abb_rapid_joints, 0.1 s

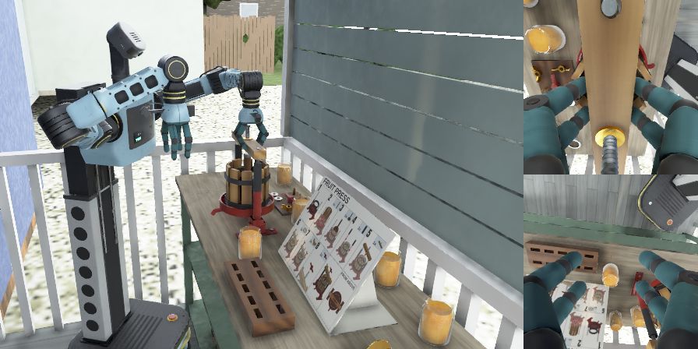R joints 134 71 -102 107 -67 114 91, 389 -333 389, 0 0 -100, -62 79 0, 57, tips 19 -37 131, 19 37 132, -19 36 131, -19 -36 131. L joints 112 14 -96 72 -71 96 -92, 511 36 315, 1 2 -100, -87 -50 -2, 37, tips 18 26 130, 19 -27 130, -19 -27 131, -19 26 130. Torso joints 713. Base. Camera 849 -1420 742, -19 92 -34, 98 21 2
T_ROB_R: MoveAbsJ [134.0,71.0,-101.9,107.0,-66.9,113.9,91.3], vmax, fine, tool0;
T_ROB_R: g_MoveTo 57.2;
T_ROB_R: Set_thumb [18.6,-36.6,131.2];
T_ROB_R: Set_index [18.6,36.8,131.5];
T_ROB_R: Set_middle [-18.6,36.0,130.9];
T_ROB_R: Set_ring [-18.6,-36.2,130.7];
T_ROB_L: MoveAbsJ [111.5,13.8,-96.1,72.3,-71.2,96.3,-92.0], vmax, fine, tool0;
T_ROB_L: g_MoveTo 36.8;
T_ROB_L: Set_thumb [18.4,26.0,130.2];
T_ROB_L: Set_index [18.6,-26.9,130.4];
T_ROB_L: Set_middle [-18.6,-26.9,130.8];
T_ROB_L: Set_ring [-18.6,26.1,130.5];
Set_torso [712.7];
Set_base [0.0,0.0,0.0];

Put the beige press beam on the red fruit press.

T_ROB_R: MoveAbsJ [134.0,71.2,-101.9,107.2,-66.9,113.8,91.3], vmax, fine, tool0;
T_ROB_R: g_MoveTo 56.8;
T_ROB_R: Set_thumb [18.6,-36.4,131.2];
T_ROB_R: Set_index [18.6,36.9,131.5];
T_ROB_R: Set_middle [-18.6,36.3,130.9];
T_ROB_R: Set_ring [-18.6,-36.6,130.7];
T_ROB_L: MoveAbsJ [110.8,14.3,-98.2,74.0,-71.2,94.0,-91.6], vmax, fine, tool0;
T_ROB_L: g_MoveTo 22.1;
T_ROB_L: Set_thumb [18.3,-3.2,118.9];
T_ROB_L: Set_index [18.6,20.0,101.6];
T_ROB_L: Set_middle [-18.6,19.7,102.4];
T_ROB_L: Set_ring [-18.6,-18.9,104.1];
Set_torso [713.5];
Set_base [0.0,0.1,0.0];
